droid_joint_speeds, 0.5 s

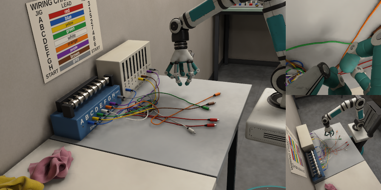R joints 4 12 109 17 71 -133, 494 37 85, -17 28 -94, -49 80 33, 35, tips 0 28 100, 26 -8 108, 14 20 146, -15 20 146, -26 -9 108. Torso joints 544. Camera -70 1227 666, 50 -75 -43, -85 -52 -8

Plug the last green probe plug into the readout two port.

[-0.27, -0.01, 0.19, -0.18, 0.16, -0.84, 0.78, 0.000, 0.000, 0.000, 0.000, 0.000, 0.000, 0.000, 0.000, 0.000, 0.000, 0.000, 0.000, 0.000, 0.000, 0.000, 0.000]
